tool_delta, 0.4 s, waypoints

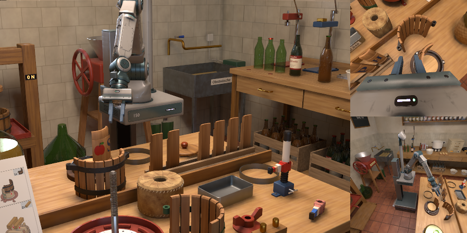R -220 460 1573, -2 78 -62, -100 -1 2, 30. Base. Camera 681, 0 27 96, 100 0 0

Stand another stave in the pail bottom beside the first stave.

R488380462539499451503 B500500500
